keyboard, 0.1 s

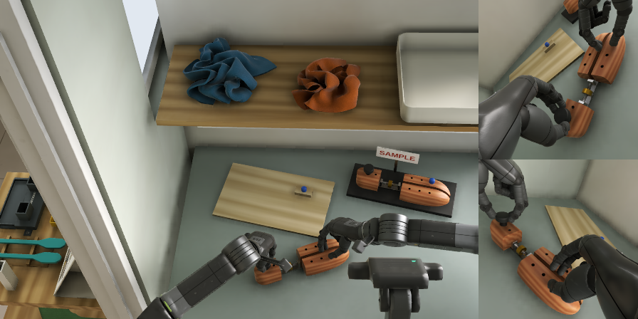R 110 1525 925, -39 91 -13, -63 -16 76, 13, tips 15 33 124, 24 61 125, 6 61 125, -10 40 66, -21 39 60. L -58 1504 885, -1 100 -1, -34 -1 -94, 21, tips 16 -30 124, 24 -65 125, 6 -65 125, -10 -40 60, -21 -39 55. Base. Camera 1580, -6 77 63, 100 8 0

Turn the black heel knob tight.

R> z4 L> e10 x15 thumb 0 2 1 index 0 -1 0 middle 0 -1 0
